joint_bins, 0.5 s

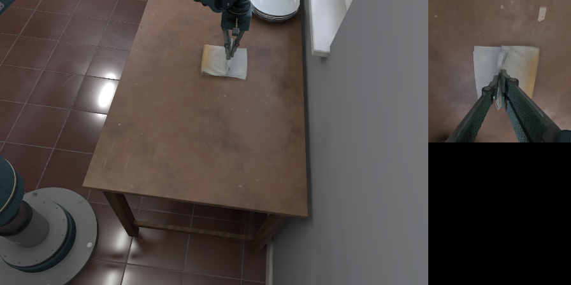R joints 52 60 122 0 91 -53, 697 -839 829, -1 1 -100, -3 100 1, 6. Torso joints 176. Camera -346 -822 1801, 52 0 -86, 12 -99 7

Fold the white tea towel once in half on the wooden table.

131 141 125 129 128 126 0 128
